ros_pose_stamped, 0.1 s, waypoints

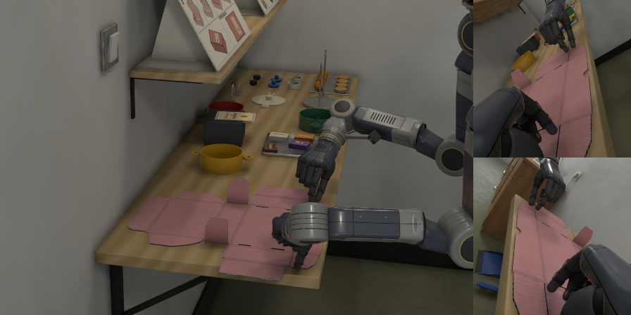R 432 -159 24, 11 32 -94, 29 89 34, 18, tips 13 23 125, 15 68 125, 6 44 75, -10 40 66, -21 39 60. L 434 142 24, 10 -32 -94, -28 90 -34, 18, tips 13 -23 125, 15 -68 125, 6 -44 74, -10 -40 66, -22 -39 60. Base. Camera 268 1590 799, 19 -91 -36, -98 -21 2
right_pose: {position: {x: 0.4322, y: -0.1589, z: 0.0238}, orientation: {x: 0.156, y: 0.973, z: 0.168, w: 0.032}}
right_gripper: {position: 0.0181}
right_thumb: {thumb_x: 0.0131, thumb_y: 0.0226, thumb_z: 0.1248}
right_index: {index_x: 0.0151, index_y: 0.0678, index_z: 0.1254}
right_middle: {middle_x: 0.0062, middle_y: 0.0436, middle_z: 0.0746}
right_ring: {ring_x: -0.0099, ring_y: 0.0401, ring_z: 0.0663}
right_little: {little_x: -0.0214, little_y: 0.0392, little_z: 0.0598}
left_pose: {position: {x: 0.4344, y: 0.1417, z: 0.0235}, orientation: {x: -0.151, y: 0.974, z: -0.168, w: 0.027}}
left_gripper: {position: 0.0176}
left_thumb: {thumb_x: 0.0130, thumb_y: -0.0232, thumb_z: 0.1246}
left_index: {index_x: 0.0153, index_y: -0.0678, index_z: 0.1252}
left_middle: {middle_x: 0.0062, middle_y: -0.0437, middle_z: 0.0744}
left_ring: {ring_x: -0.0097, ring_y: -0.0403, ring_z: 0.0661}
left_little: {little_x: -0.0216, little_y: -0.0390, little_z: 0.0599}
base: {forward: 0.0000, left: 0.0000, turn_left: 0.000}

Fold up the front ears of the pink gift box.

right_pose: {position: {x: 0.4311, y: -0.1540, z: 0.0338}, orientation: {x: 0.156, y: 0.973, z: 0.168, w: 0.029}}
right_gripper: {position: 0.0051}
right_thumb: {thumb_x: 0.0172, thumb_y: 0.0251, thumb_z: 0.1248}
right_index: {index_x: 0.0148, index_y: 0.0682, index_z: 0.1254}
right_middle: {middle_x: 0.0060, middle_y: 0.0439, middle_z: 0.0742}
right_little: {little_x: -0.0207, little_y: 0.0394, little_z: 0.0593}
left_pose: {position: {x: 0.4355, y: 0.1368, z: 0.0335}, orientation: {x: -0.153, y: 0.973, z: -0.172, w: 0.030}}
left_gripper: {position: 0.0155}
left_thumb: {thumb_x: 0.0170, thumb_y: -0.0247, thumb_z: 0.1245}
left_index: {index_x: 0.0151, index_y: -0.0681, index_z: 0.1253}
left_middle: {middle_x: 0.0061, middle_y: -0.0432, middle_z: 0.0742}
left_ring: {ring_x: -0.0097, ring_y: -0.0403, ring_z: 0.0663}
left_little: {little_x: -0.0214, little_y: -0.0387, little_z: 0.0594}
base: {forward: 0.0001, left: 0.0003, turn_left: 0.000}
